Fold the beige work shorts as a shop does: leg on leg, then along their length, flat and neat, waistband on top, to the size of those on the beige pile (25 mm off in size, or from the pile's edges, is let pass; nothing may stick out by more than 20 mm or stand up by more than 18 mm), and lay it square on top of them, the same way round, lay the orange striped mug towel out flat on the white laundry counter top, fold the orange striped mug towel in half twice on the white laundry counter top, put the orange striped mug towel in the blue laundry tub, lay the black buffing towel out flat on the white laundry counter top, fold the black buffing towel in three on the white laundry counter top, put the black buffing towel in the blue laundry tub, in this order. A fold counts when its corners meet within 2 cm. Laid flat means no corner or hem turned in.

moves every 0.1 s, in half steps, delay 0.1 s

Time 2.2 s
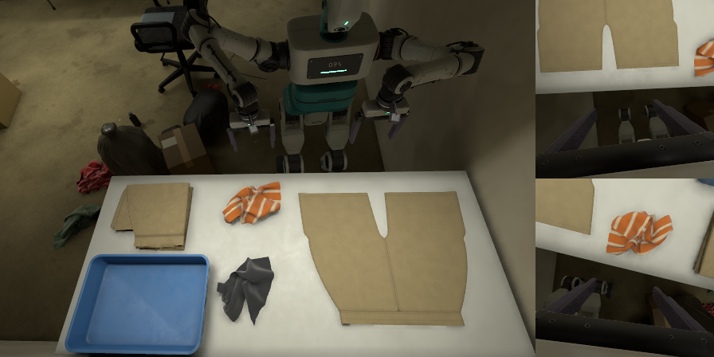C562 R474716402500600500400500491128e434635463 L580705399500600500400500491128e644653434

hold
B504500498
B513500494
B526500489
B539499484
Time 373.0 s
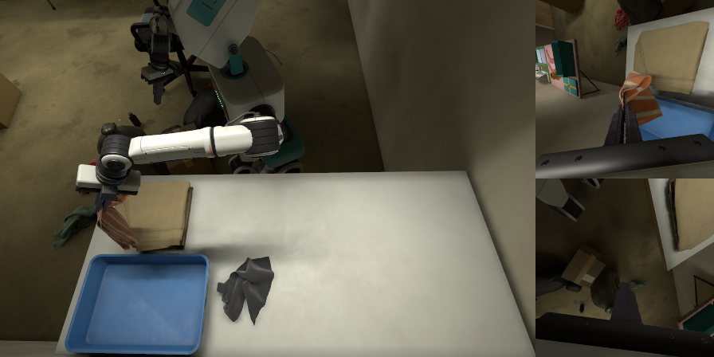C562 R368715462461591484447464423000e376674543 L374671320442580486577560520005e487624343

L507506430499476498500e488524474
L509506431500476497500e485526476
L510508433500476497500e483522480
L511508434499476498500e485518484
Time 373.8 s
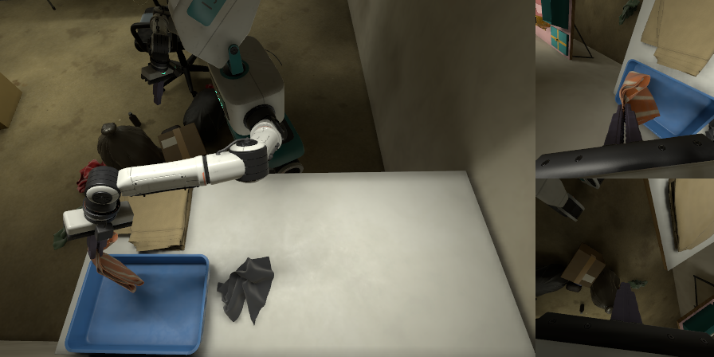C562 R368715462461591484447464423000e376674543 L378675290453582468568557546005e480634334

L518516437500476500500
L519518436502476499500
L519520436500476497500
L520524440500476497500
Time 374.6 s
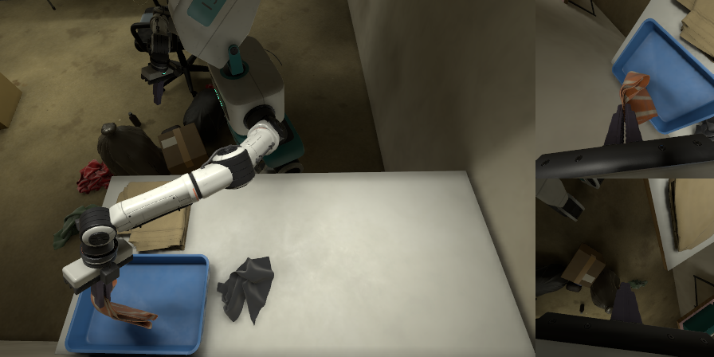C562 R368715462461591484447464423000e376674543 L386684263468583455548555568005e470638332

L510544463503484498500
L508554467503490498500
L507564472503494498500
L508568477504494499500
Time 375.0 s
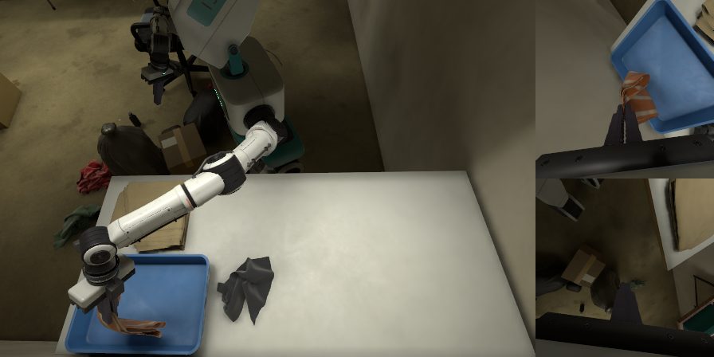C562 R368715462461591484447464423000e376674543 L388694254475585453540553575005e465644330

L508562487508496497500
L509554498511500494500
L511546514514504492500
L515540526517506492500
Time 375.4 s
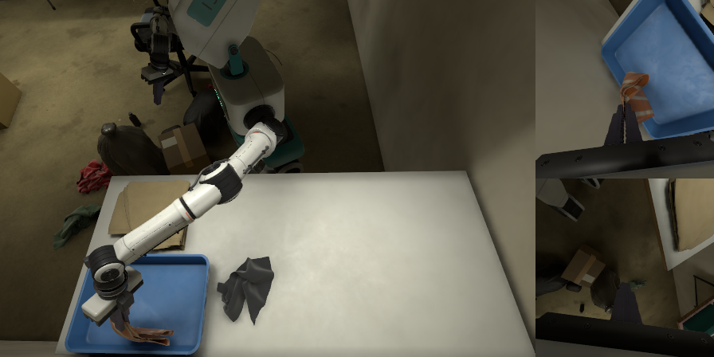C562 R368715462461591484447464423000e376674543 L389708251479588458540547578005e461650328

L518538534518508491500
L523538538520510490500e509516488
L527540542519510488500e519514488
L530542547519510488500e523506490
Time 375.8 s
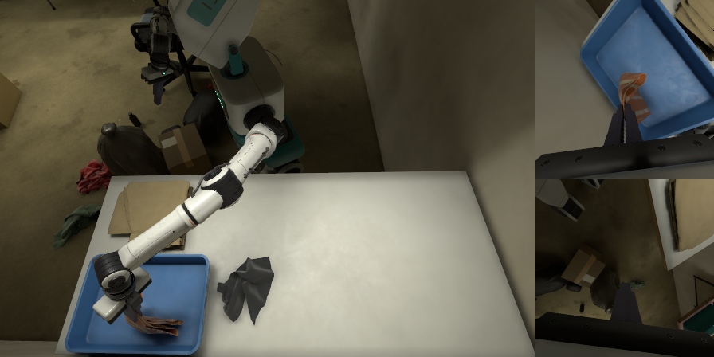C562 R368715462461591484447464423000e376674543 L393716257482593469547536581005e462653326

L527534542516510491500
L521524532511506494500
L513512518
L505504506503500498500
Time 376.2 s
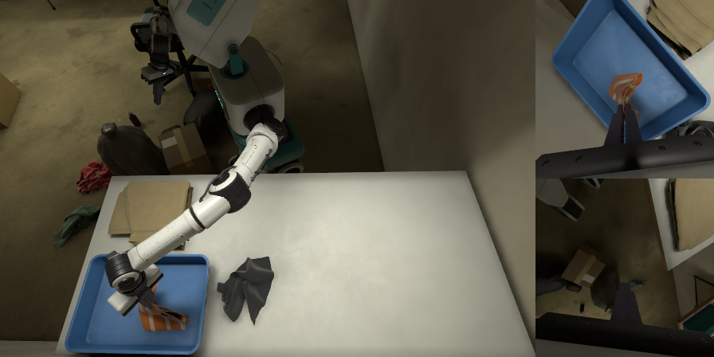C562 R368715462461591484447464423000e376674543 L399724266487597481555523581005e467653324

hold
hold
hold
hold
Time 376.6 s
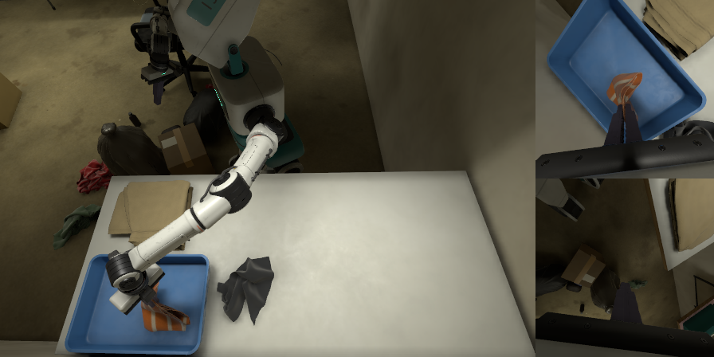C562 R368715462461591484447464423000e376674543 L400725267488598483555521581005e467654324

hold
hold
L503500500500498503500
L504500502502496506500
L508502504503492510500
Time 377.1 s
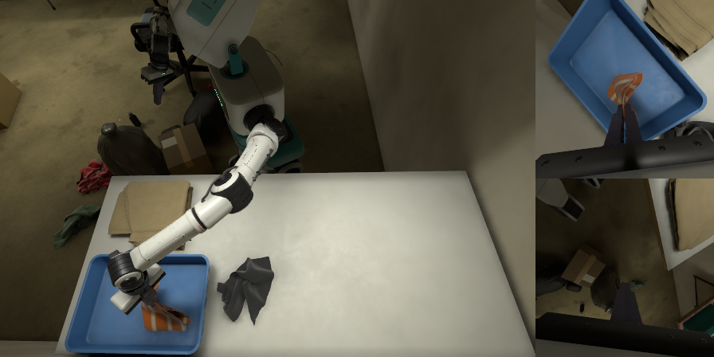C562 R368715462461591484447464423000e376674543 L400725267487598483554522581005e468653324

L509502506504488515500
L509506508504488515500
L508508511504488515500
L508510514504488515500
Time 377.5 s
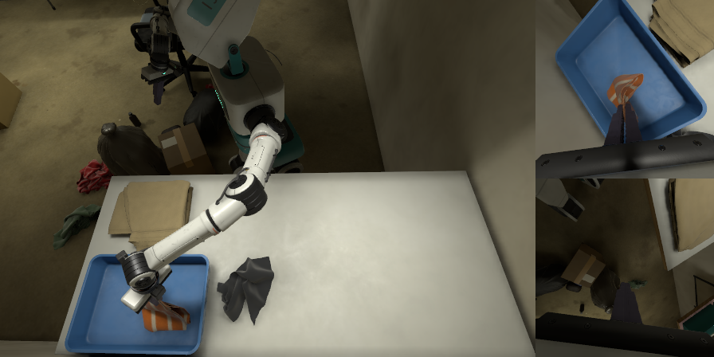C562 R368715462461591484447464423000e376674543 L402726269478596483545525586005e477653322

L511512514505488514500
L509514516505488514500
L509516516504488515500
L509516516500490513500
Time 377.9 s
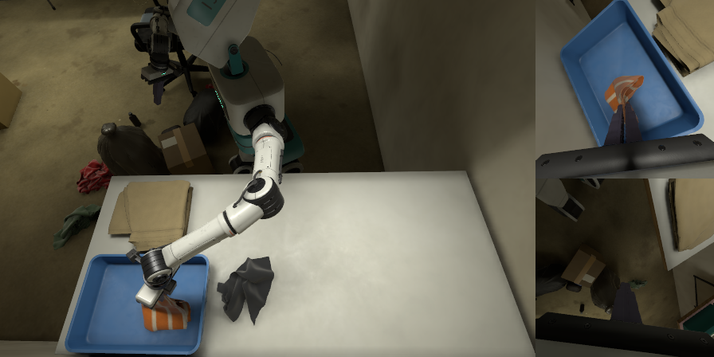C562 R368715462461591484447464423000e376674543 L404729272469594484534527590005e487654320

L510518517496492511500
L511524522492494509500
L511530524486498505500
L511534524484500505500e536516501
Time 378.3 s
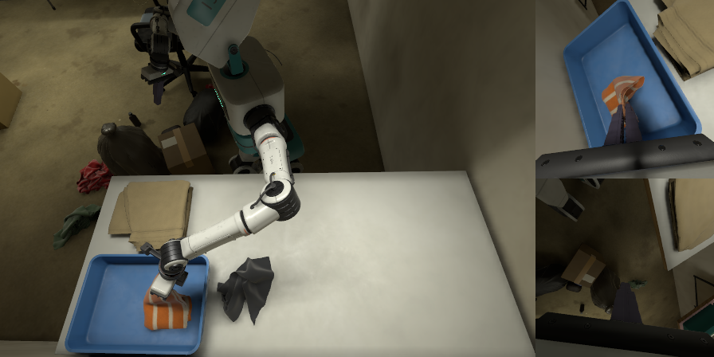C562 R368715462461591484447464423000e376674543 L406734276463590477527534590005e498657320

L510536527484500505500e533518500
L509534526484500505500
L507532522484500505500
L507534522484500505500e531560492
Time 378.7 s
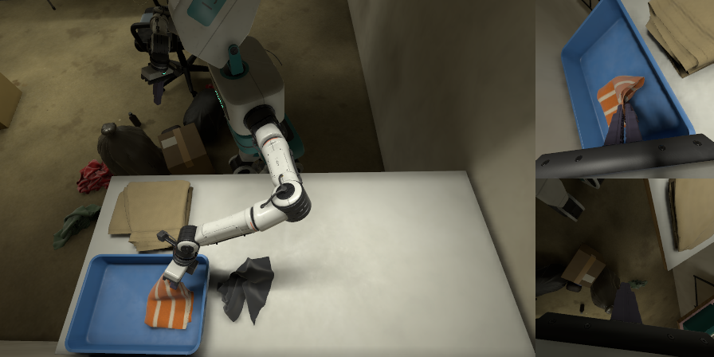C562 R368715462461591484447464423000e376674543 L408742282459585466525547585005e505660320

L503530520482500506500e545620486
L501522514484500505500e536620491
L502514506488500504500e521580502
L504508499
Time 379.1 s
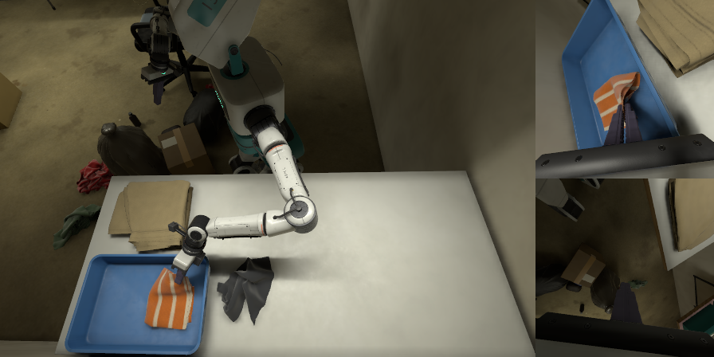C562 R368715462461591484447464423000e376674543 L409747286456579456524557579005e512679318

L502502499496500501500
hold
hold
hold
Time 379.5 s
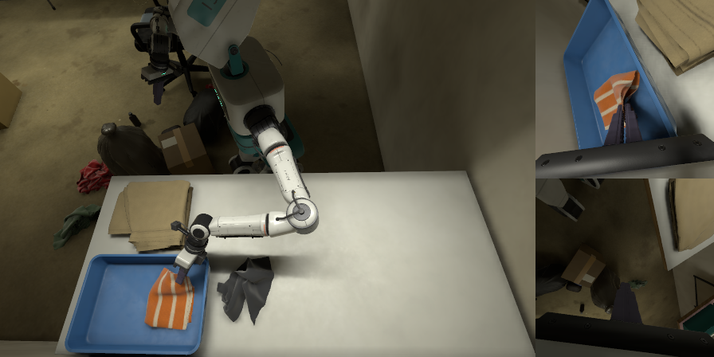C562 R368715462461591484447464423000e376674543 L409748286456577454523559577005e513684319

hold
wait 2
L498492494504498499500
L498484487509498498500
L497474482515500496500e485470496
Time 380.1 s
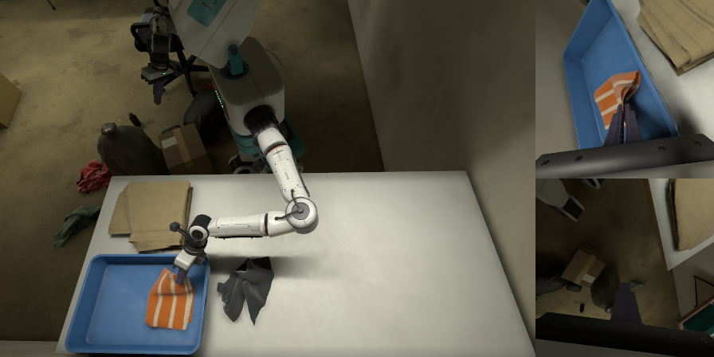C562 R368715462461591484447464423000e376674543 L409747285457579456523557579005e513682319

L495466476518500494500
L494464475520500493500
L491462474518500494500
L488462474515502494500
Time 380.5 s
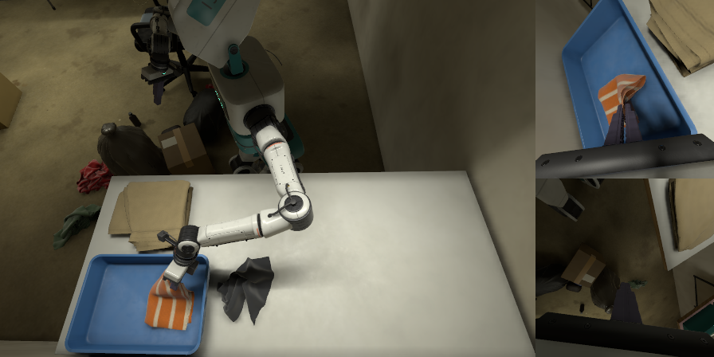C562 R368715462461591484447464423000e376674543 L408740280461586467526545586005e508672318

L488464471510504490500
L486464471503508488500
L484464472496510485500
L483464470494510485500
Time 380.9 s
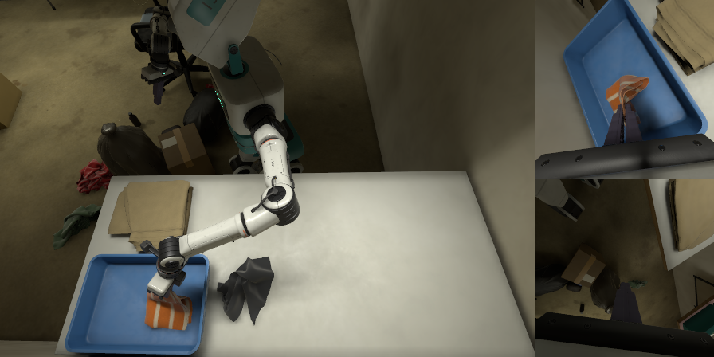C562 R368715462461591484447464423000e376674543 L405733274465590474532537587005e498661319

L482462469494510485500
L479462468495510484500
L479462468495512484500
L480462467494510485500
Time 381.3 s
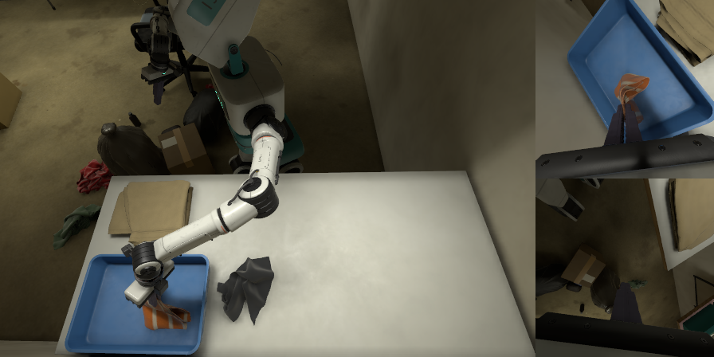C562 R368715462461591484447464423000e376674543 L400723267476593473545536582005e485654321

L484460465492506489500
L485454464489500498500
L484448462485496506500
L484442459482494509500
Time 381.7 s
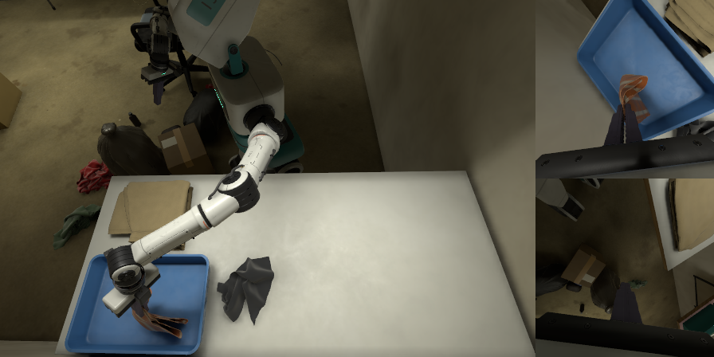C562 R368715462461591484447464423000e376674543 L397714259479592467549539578005e473651323

L487444460483492508500
L486456458484490509500
L485470456484492509500
L488498457486492508500
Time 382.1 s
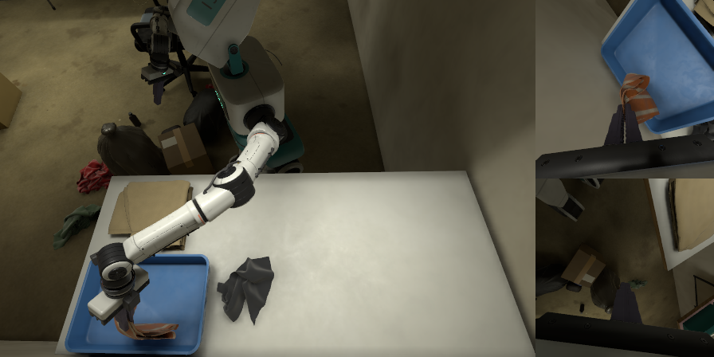C562 R368715462461591484447464423000e376674543 L393703250476586455541551576005e470649325

L488524461489492506500
L497542482500498500500
L508550507511504494500
L515550524514508492500e509522488
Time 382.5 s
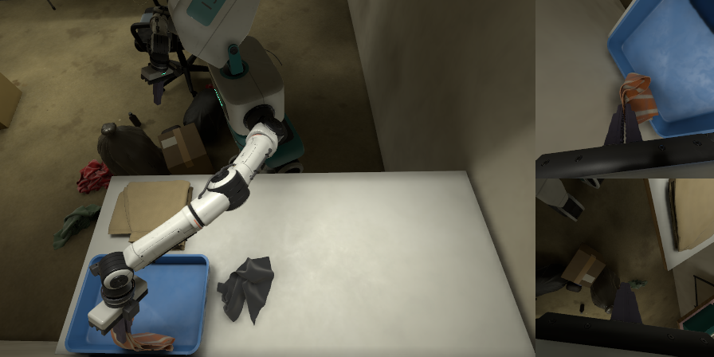C562 R368715462461591484447464423000e376674543 L392709244476584452538554575005e466652325

L521550532516510491500
L525546536517510492500
L525540544517510492500
L526534545516512491500
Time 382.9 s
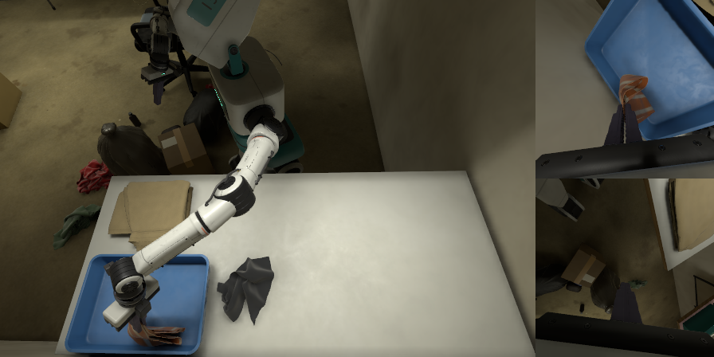C562 R368715462461591484447464423000e376674543 L397720251478591464546542578005e470656323

L526532541514510492500
L520526533513502500500
L516522525509494508500
L514518522507490512500
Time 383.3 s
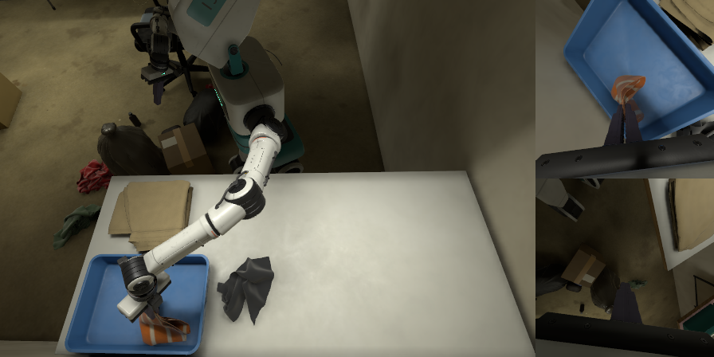C562 R368715462461591484447464423000e376674543 L401726260479594473550534580005e476656321

L511518522508488514500
L510516520509488516500
L509514516508488514500
L507510512506488515500
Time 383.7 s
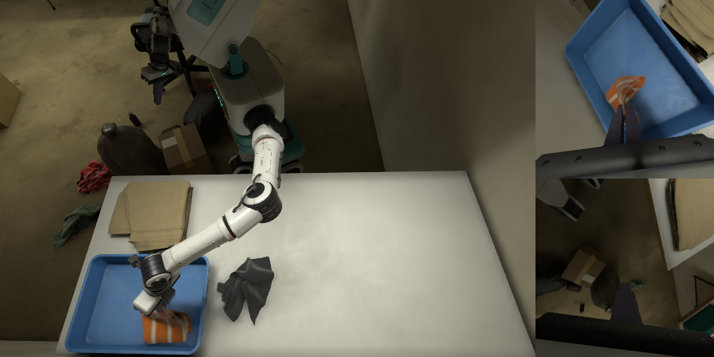C562 R368715462461591484447464423000e376674543 L404730264471592476539535586005e486658319

L506506511506488515500
L505504506507490512500
L502502503504494509500
hold
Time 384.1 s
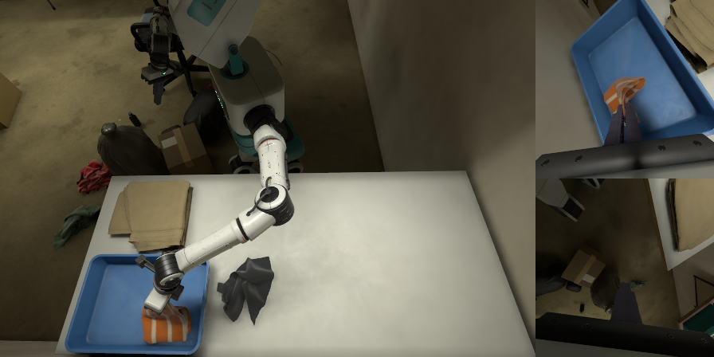C562 R368715462461591484447464423000e376674543 L405731266463590477528534590005e494661318

hold
L500500500500498500500
hold
hold
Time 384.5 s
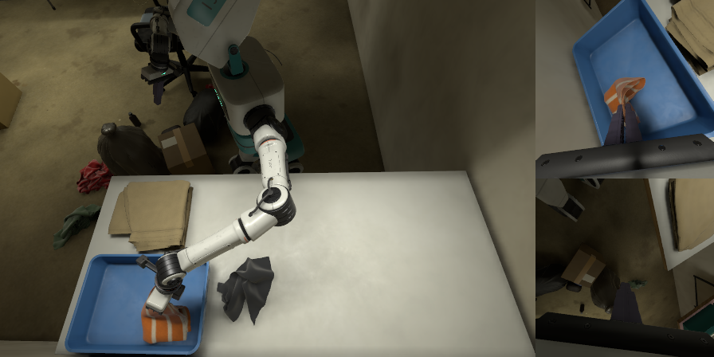C562 R368715462461591484447464423000e376674543 L405731266463590477527534590005e495662318

L500498500
hold
hold
L502498499
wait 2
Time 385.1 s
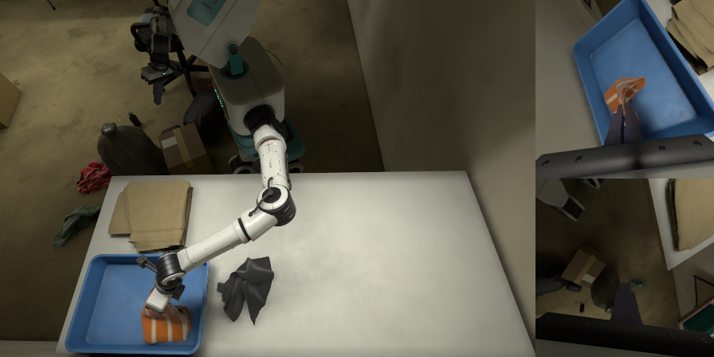C562 R368715462461591484447464423000e376674543 L405731266463590477527534590005e496662318

hold
hold
L503500508497500500500
L506500515494500502500
L508502524492500503500e537522500
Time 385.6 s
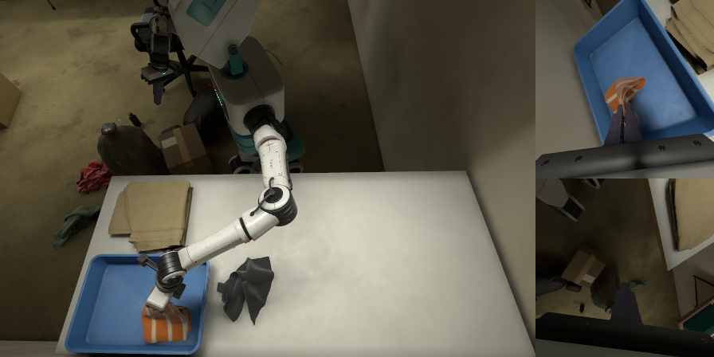C562 R368715462461591484447464423000e376674543 L406731266463590476527535590005e496662318

L508502531490500503500e543528500
L508504531488500504500e541528502
L507506530488500504500
L508510527490500503500
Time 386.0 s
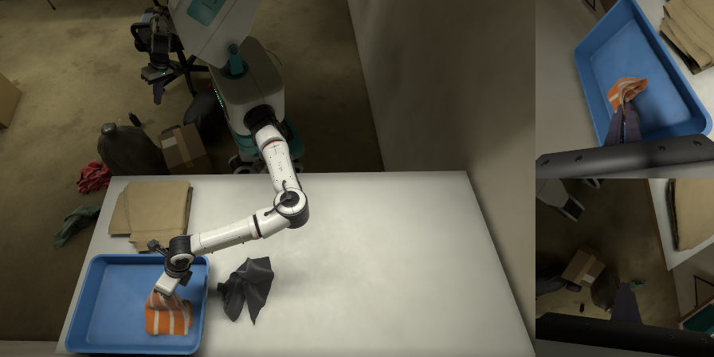C562 R368715462461591484447464423000e376674543 L408732273460586468526544586005e505667318

L506514525490500503500
L506520525490500503500
L505526524491500502500
L504528522491500502500
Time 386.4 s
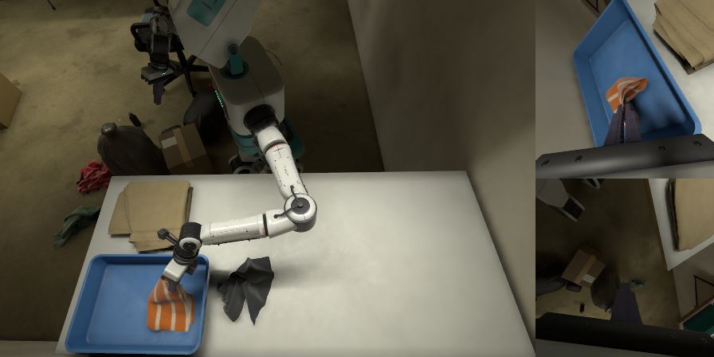C562 R368715462461591484447464423000e376674543 L409735279458582461525552582005e511676318

L503526520492500503500
L503526520492500503500
L503528520492500503500
L503528520492498503500
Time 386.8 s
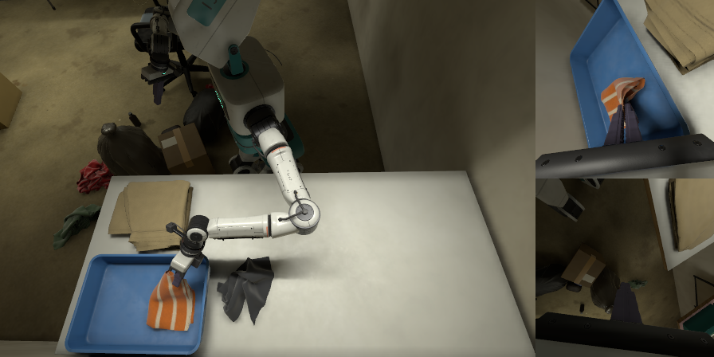C562 R368715462461591484447464423000e376674543 L410741283456578456524557579005e514686319

L503528518492498503500
L502522516494500502500
L501516512
L501508504497500500500
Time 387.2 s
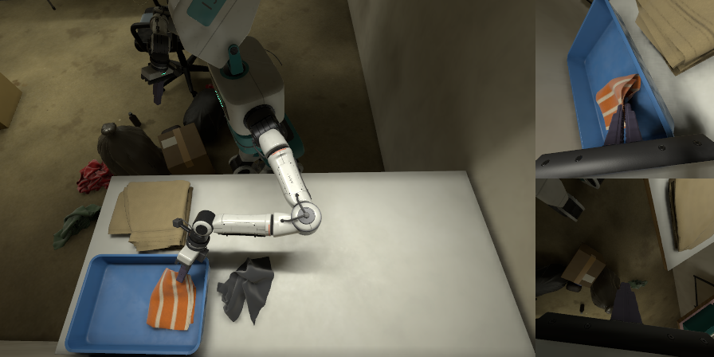C562 R368715462461591484447464423000e376674543 L410746287455576452522561576005e516693320

hold
L498500501500500500500
hold
hold
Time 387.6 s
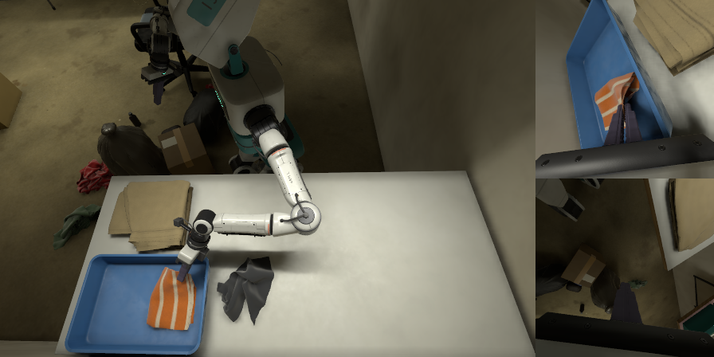C562 R368715462461591484447464423000e376674543 L410747288455575452522562575005e516693320

hold
hold
L502500499
L502502499
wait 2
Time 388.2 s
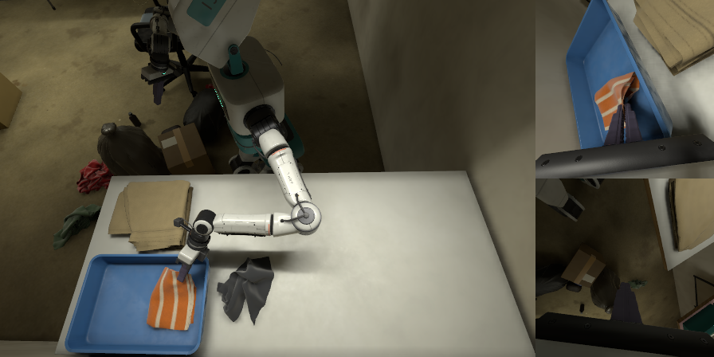C562 R368715462461591484447464423000e376674543 L411747287455575452522562576005e516693320

hold
L500504503503500500500e501512502
L501510504506498501500e500520503
L499516506508498501500e501526504
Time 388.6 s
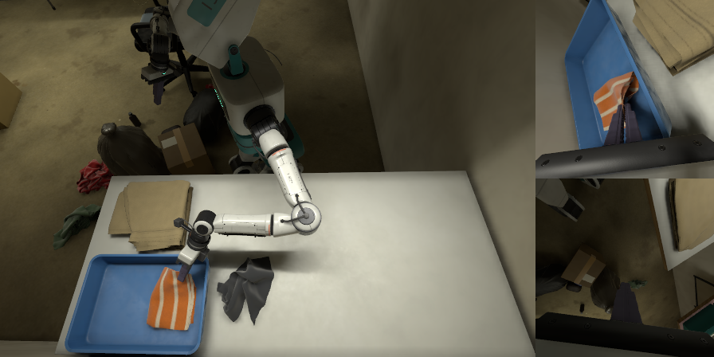C562 R368715462461591484447464423000e376674543 L411748288455576453522560577005e516694320

L500520507511498502500e499528506
L502522506514496502500e502528506
L502520506514496502500e502528506
L502516506512498503500e502530509
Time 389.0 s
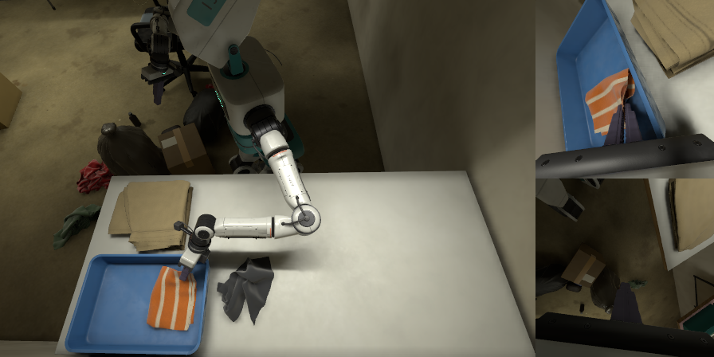C562 R368715462461591484447464423000e376674543 L411753289455580459520553582005e516700321

L501514504514496505500e502528509
L501514504515496504500e499520506
L500512503512496503500
L500510503510496503500
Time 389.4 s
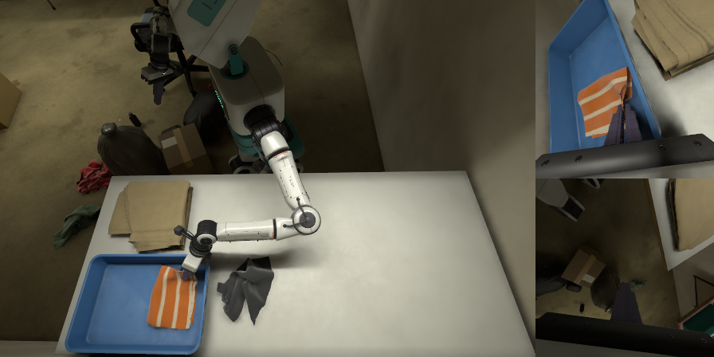C562 R368715462461591484447464423000e376674543 L411756290454582467516545588005e516705323

L502508503508498501500
L501508502
hold
hold
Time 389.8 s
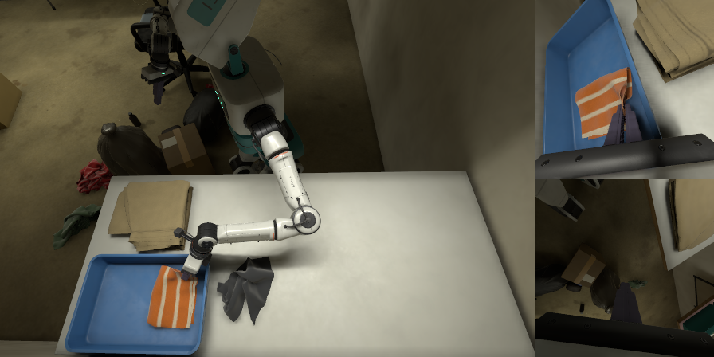C562 R368715462461591484447464423000e376674543 L411756290453583469515542590005e516707323

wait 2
L502506503506500498500
L503506508509498498500
L503506510512498499500
L502506513514498499500
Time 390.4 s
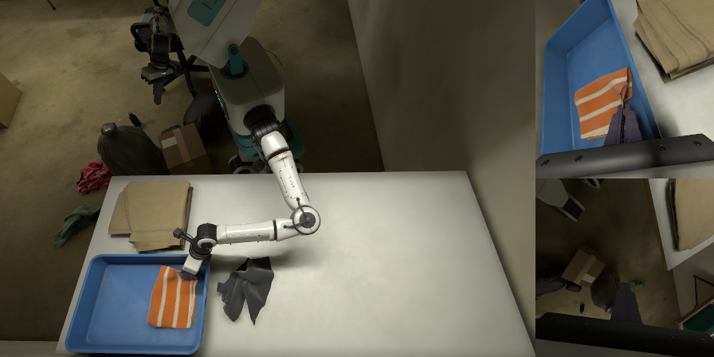C562 R368715462461591484447464423000e376674543 L411756291453583471514540591005e516707323

L502506513516498501500
L501506514516498501500
L501506512514498499500
L502504509510500497500
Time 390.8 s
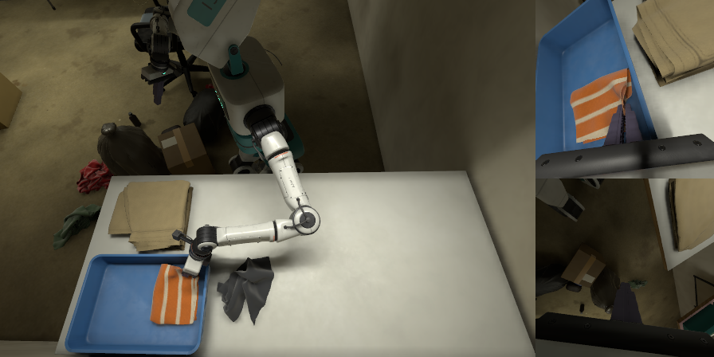C562 R368715462461591484447464423000e376674543 L411756293453585479513531594005e516707323

L501504504506500498500
hold
L501506502
hold
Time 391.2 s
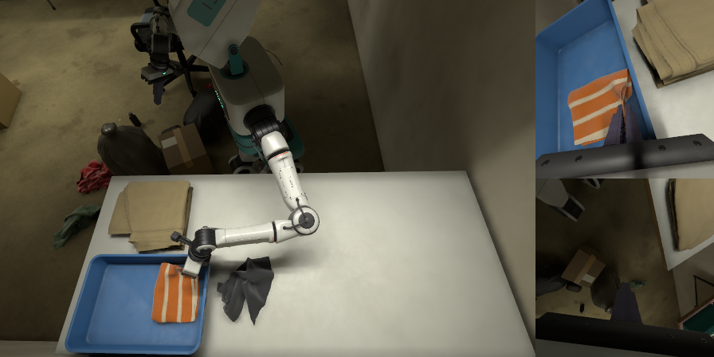C562 R368715462461591484447464423000e376674543 L411756294453587482512527596005e515707323

hold
L500500500496500495500
L497492500491500492500
L496484498485500486500
L495476494481500484500
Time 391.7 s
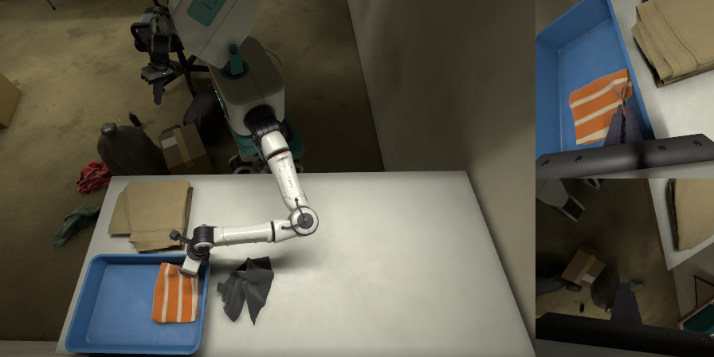C562 R368715462461591484447464423000e376674543 L410755294456587479513529595005e514705322

L494472492478500484500
L492474493477500482500
L491476494477498482500
L489478496478500484500
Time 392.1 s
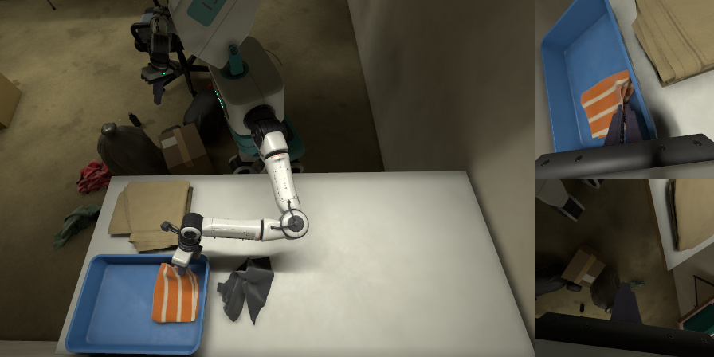C562 R368715462461591484447464423000e376674543 L409750293467588465518543589005e505705319

L489480496480504483500
L489482496481508482500
L488484497483512480500
L488484497483512480500
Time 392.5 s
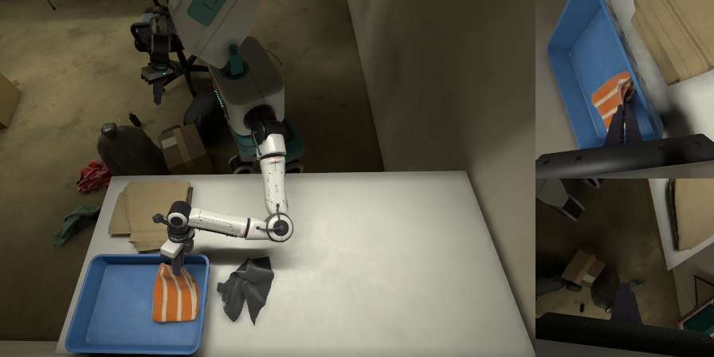C562 R368715462461591484447464423000e376674543 L407745292477585452526553581005e494710319

L486484498481512482500
L486484498481512482500
L486486498483512480500
L484486499483512480500
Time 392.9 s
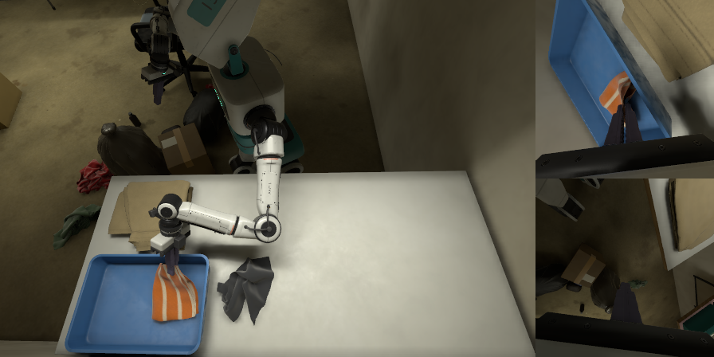C562 R368715462461591484447464423000e376674543 L404742292485580442542558570005e485712320

L484486499481510482500e464486499
L484486499481510482500e468478497
L485486496483512480500e470478497
L483488498483514480500e473478498
